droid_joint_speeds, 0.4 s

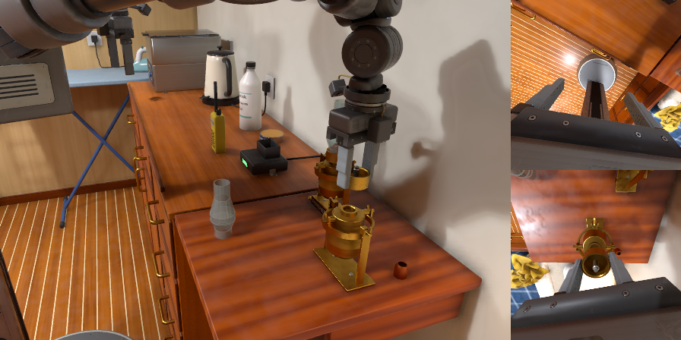R joints 118 61 -131 86 -75 15 -158, 492 -553 194, 0 0 -100, 100 0 0, 47. L joints 123 11 -93 142 -66 22 -135, 304 86 294, 0 0 -100, 0 -100 0, 110. Torso joints 841. Camera 9 -960 490, 51 75 -43, 83 -56 1

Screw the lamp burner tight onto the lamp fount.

[-0.05, 0.04, 0.01, 0.06, 0.06, -0.07, 0.02, 0.60, 0.00, 0.00, 0.01, 0.01, 0.00, 0.00, 0.02, 0.00, 0.000]
